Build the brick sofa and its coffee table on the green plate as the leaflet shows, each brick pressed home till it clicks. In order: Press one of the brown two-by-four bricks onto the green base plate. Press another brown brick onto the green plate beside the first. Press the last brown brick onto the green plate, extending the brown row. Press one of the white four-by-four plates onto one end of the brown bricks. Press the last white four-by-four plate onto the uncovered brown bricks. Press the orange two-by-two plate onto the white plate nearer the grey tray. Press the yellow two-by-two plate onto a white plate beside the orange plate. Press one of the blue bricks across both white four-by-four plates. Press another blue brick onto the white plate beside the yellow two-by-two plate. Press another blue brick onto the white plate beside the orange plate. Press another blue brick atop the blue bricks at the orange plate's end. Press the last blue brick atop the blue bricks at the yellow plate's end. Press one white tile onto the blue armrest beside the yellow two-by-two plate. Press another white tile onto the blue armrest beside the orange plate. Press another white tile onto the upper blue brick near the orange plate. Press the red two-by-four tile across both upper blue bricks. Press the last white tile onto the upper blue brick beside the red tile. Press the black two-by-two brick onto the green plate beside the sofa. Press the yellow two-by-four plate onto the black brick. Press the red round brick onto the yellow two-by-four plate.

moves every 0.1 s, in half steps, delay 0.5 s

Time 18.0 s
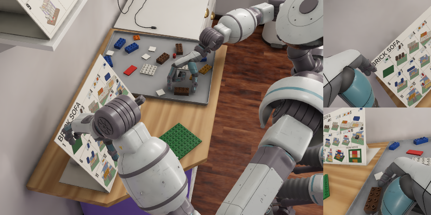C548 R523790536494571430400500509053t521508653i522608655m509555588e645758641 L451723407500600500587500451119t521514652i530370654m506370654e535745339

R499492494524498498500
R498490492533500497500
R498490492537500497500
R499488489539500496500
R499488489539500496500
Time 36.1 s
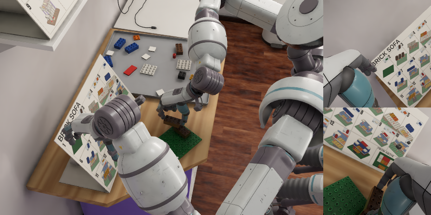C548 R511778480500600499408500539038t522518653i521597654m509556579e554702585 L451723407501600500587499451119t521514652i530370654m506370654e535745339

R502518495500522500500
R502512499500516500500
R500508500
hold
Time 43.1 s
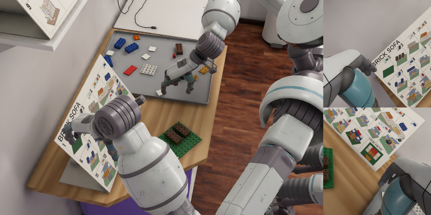C548 R516778521496600502401496488053t521508653i521608654m509554593e594705627 L452723407500600500587500451119t521514652i530370654m506370654e535746340

R502498586499462498500e565512521 Le500502500
R505498587499462498500e554520518
R504498585499460498500e546528516
R504500585499460498500e531532510
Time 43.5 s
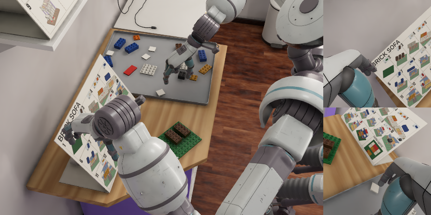C548 R518777539496600501408497460053t521508653i521608654m509554593e615704638 L451722407500600500587500451119t521514652i530370654m506370654e535745340

R504502585500460496500
R506502584500460496500
R506502584501460497500
R504500585503462496500e496516500
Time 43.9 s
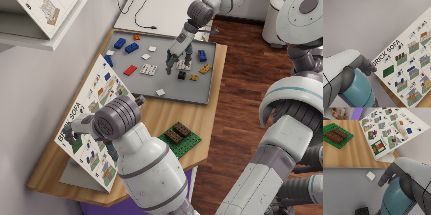C548 R519776557496600500423497437053t521508653i521608654m509554593e630707642 L451723407500600500587500451119t521514652i530370654m506370654e535746340

R506502584503462496500e487508498
R504502580503460496500e477512497
R504508571502460495500e472512495
R503510563502460495500e464508493
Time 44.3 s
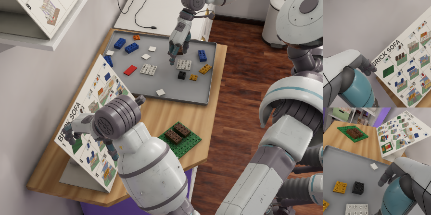C548 R520776574497600499444497417053t521508653i521608654m509554593e636714644 L451722407500600500587500451119t521514652i530370654m506370654e535746340

R502516549503462496500e466504492
R503520537503466496500
R501520522503474496500
R499520510503480496500
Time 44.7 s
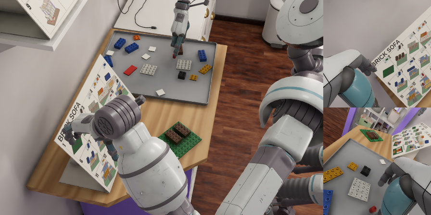C548 R522776592497600499469498405053t521508653i521608654m509554593e635717644 L451723407500600500587500451119t521514652i530370654m506370654e535746340

R499516503
R500508500
hold
hold
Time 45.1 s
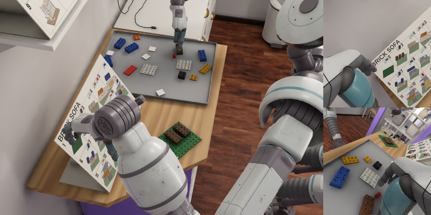C548 R523779603498600499496499400053t521508653i521608654m509554593e629719643 L451722407500600500587500451119t521514652i530370654m506370654e535745340

hold
hold
R498522501500498500500t500505500i500496500
R498540501t500507500i500494500
